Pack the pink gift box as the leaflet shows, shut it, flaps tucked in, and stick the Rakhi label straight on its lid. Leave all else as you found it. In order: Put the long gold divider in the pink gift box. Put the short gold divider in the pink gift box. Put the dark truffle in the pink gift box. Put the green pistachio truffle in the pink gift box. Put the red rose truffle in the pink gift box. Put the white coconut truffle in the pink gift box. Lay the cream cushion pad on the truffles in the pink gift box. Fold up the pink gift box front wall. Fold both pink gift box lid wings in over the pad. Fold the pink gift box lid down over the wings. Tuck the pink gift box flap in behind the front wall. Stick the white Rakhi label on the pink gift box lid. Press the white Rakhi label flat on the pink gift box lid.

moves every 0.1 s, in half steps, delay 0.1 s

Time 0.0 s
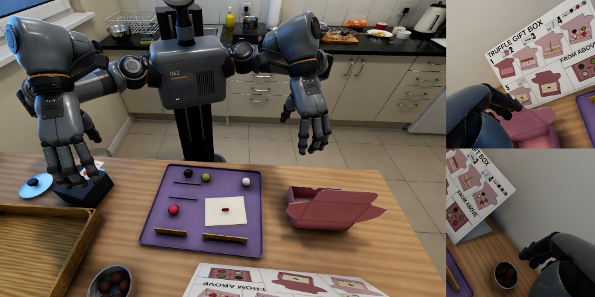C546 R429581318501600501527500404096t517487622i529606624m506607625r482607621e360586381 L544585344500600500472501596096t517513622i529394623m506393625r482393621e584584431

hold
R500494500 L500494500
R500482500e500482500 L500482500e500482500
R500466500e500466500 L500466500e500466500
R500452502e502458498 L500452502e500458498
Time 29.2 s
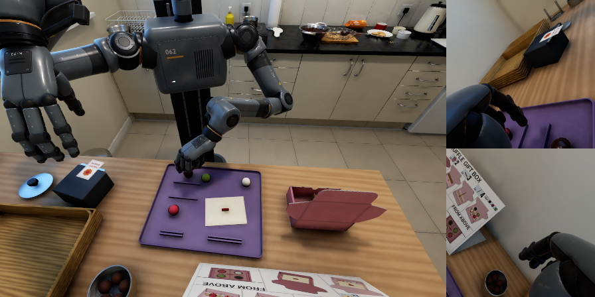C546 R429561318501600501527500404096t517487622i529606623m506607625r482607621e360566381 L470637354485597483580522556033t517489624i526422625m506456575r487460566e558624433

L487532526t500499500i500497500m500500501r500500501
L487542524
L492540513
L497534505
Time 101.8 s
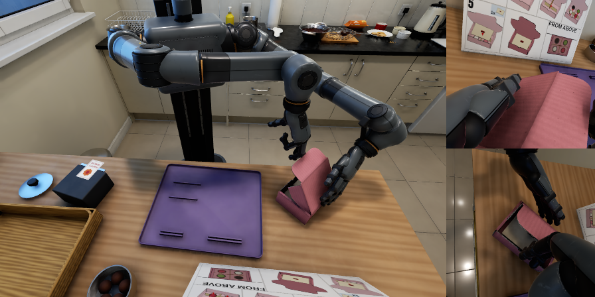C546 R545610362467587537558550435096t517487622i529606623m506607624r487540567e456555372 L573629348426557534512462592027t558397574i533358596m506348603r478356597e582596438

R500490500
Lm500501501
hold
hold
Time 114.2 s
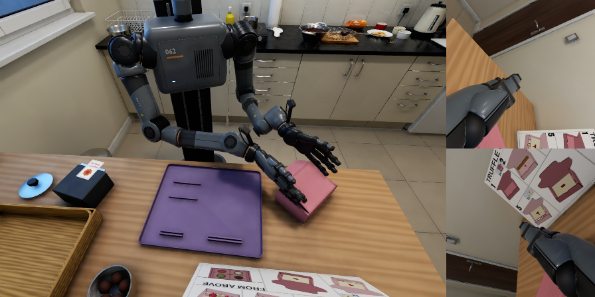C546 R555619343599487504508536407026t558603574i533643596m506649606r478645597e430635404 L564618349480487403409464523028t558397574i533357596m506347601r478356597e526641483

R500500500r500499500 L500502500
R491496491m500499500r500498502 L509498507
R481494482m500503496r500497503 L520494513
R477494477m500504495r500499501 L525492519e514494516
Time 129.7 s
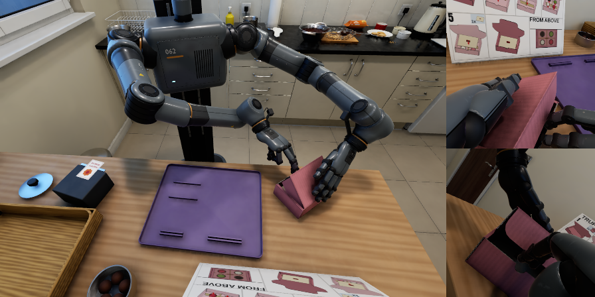C546 R550641363522593469554462425096t517487622i529602625m506607625r487540567e445579366 L571633353438573531519476595028t557396574i533357596m506347602r478356597e585595448

R502502502 L497528508475506479500e506500542
R500504502 L497532506473504480500e504502546
L497532506471502480500e502506546
R500502500m500501499 L497532506471502480500e498512547
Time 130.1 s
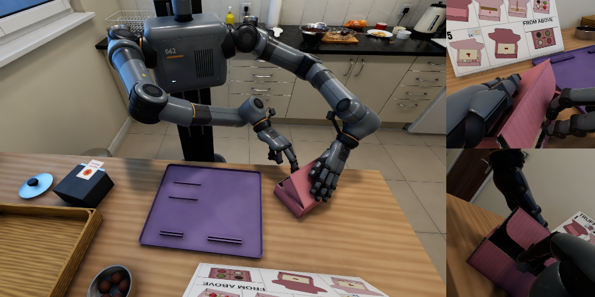C546 R550642364521593468551462423096t517487622i529602625m506607625r487540567e446580367 L572639353451586515520494598028t557396574i533357596m506347601r478356597e586595457

R500500500 L497532505473502480500
R498500502 L498534502473500478500t501500500i500501501
Rm500503499 L498532502473500478500m500504505
R498500502m500503500 L500528502475502481500i500501502
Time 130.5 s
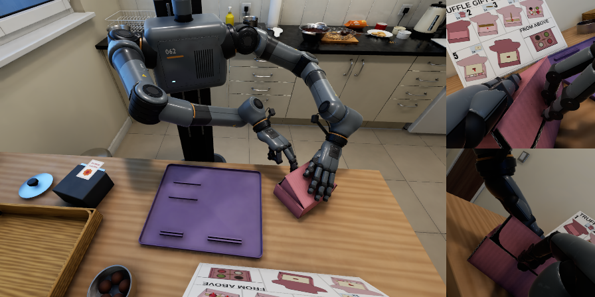C546 R550642364521593468551462423096t517487622i529602625m506606624r487540567e446580367 L572645353465594494521513597028t558397574i533357595m506347601r478356597e586598467

R498500502m500502500 L500526500480502487500m500504505
L500518500489500491500t501501500
Li500501501
Lt500500501m500504504
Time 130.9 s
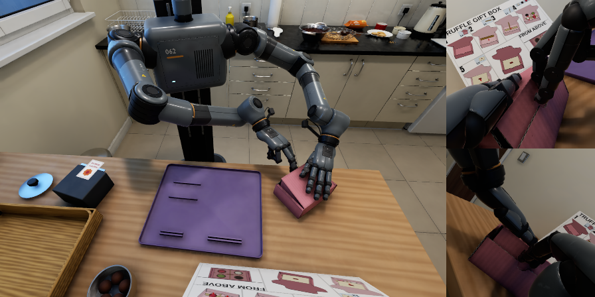C546 R550642365521593468551462423096t517487622i529602625m506607624r487540567e446580367 L572648352474595480522526594029t558397574i533356596m506347601r478356597e584601473

hold
R500500502t500501500m500501500 L498506502
R496498513
R490494528498500498500t500503501i500501500m500497500e502494500 L500506502502502498500i500501501
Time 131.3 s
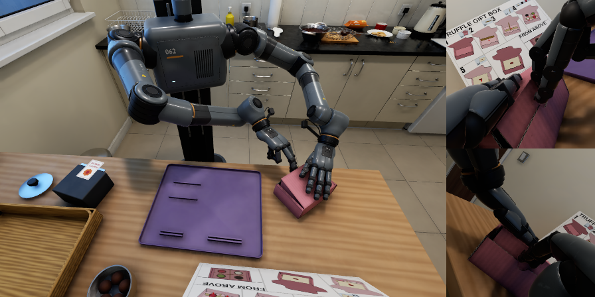C546 R550642365521593468551462423096t517487622i529602625m506607624r487540567e446580367 L572649352475595479522527594029t559397574i533356596m506347601r478356597e584601473

R484488532495502497500t500506502i500501500m500497500 L500510500495500493500
R480484533491500495500t499511503i500497501m500495501r500500498 L502518498486500488500i500502502
R478482533491500493500t499504501i500497500m500496500r500501500 L503524495477500483500i500502502m500504505
R478484531491500493500t500504501r500501500 L505526493475500481500i500503502
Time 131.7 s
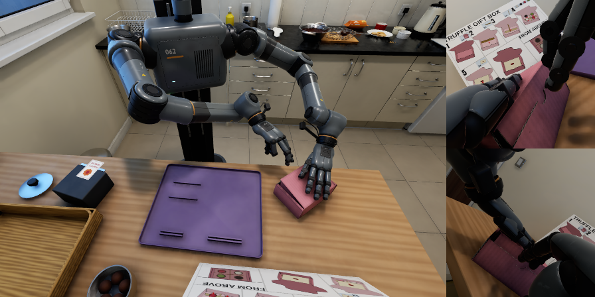C546 R547639372523591465550458424093t517493624i529602625m506604625r487540566e446580367 L573650352479594474524531592029t558397574i533356596m506347601r478356597e583602474

R480486529491500495500t500514502i500494501m500492500r500500499 L505524493477500483500t499499499
R483486527491500495500t500501499i500501498m500497500r500499500e504494501 L503522495482500484500i500502502
R490492516m500497500 L502516498490500489500i500501501m500503503
Rr500500501
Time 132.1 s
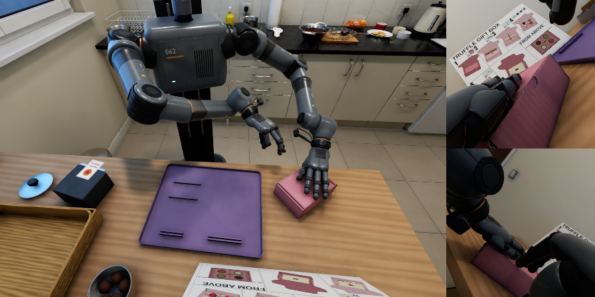C546 R543636377527587460548451427077t517502626i528593627m506598625r487541566e446580367 L574654350489590458528543586028t558397574i533358596m506347602r478356597e580607478

Rt500501500i500502500m500497500 Li500501502
Rt500499500i500499500m500499500 Lt500501501i500501501
Ri500499500 Li500501502m500504504
Rm500501500 Li500503504
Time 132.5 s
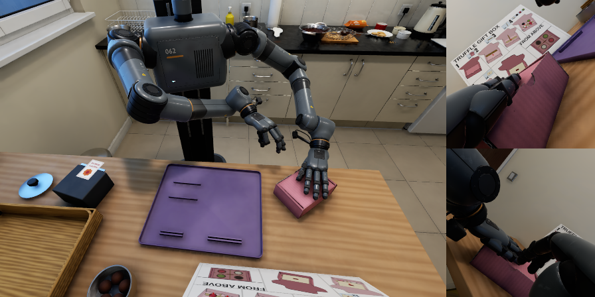C546 R542635379528587458548450428081t517499624i528597625m506596625r487540567e446579367 L574654349491589456529545585028t557396574i533357595m506347601r478356597e580607478

R500496500 L500504502
R500486500e502486500 L500492502t499500500e500484500
R500470498e502468500 L500476502t500499500e500468500
R500458500e500458500 L500458500t501500500m500503503e502458500
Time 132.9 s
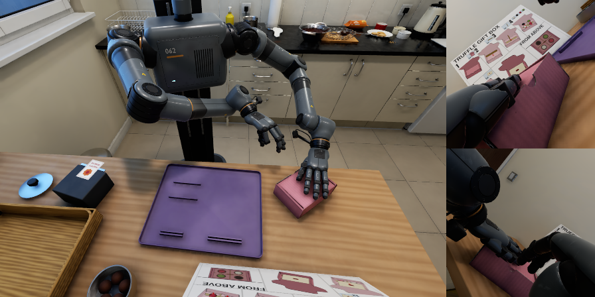C546 R542634379527587458548450428083t517497624i528597625m506597625r487540567e446578367 L574653350491589456529544585027t557397574i533358598m506348603r478356597e580606478

R500448500e500458498 L500446500i500499498m500498498e502454502
R500452500e500458500 L500450500i500498497m500497497e502456500
R498458500e500458500 L500456500e500458500
R500458500e500458500 L500456498m500498498e500458500
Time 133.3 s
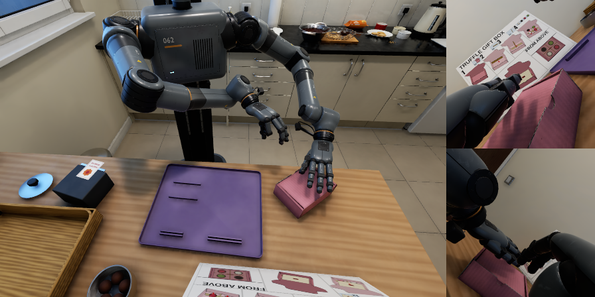C546 R542623379528587458548450428083t517497624i528597625m506597625r487540567e446569366 L574643350492590456529544585027t558397574i533359598m506349603r478356597e580596478

R500458498e500460500 L500458500e500458500
R500462500e502460500 L500462500e500460500
R498462500e502462500 L500462500e500462500
R500466500e500464502 L498464500e498464500
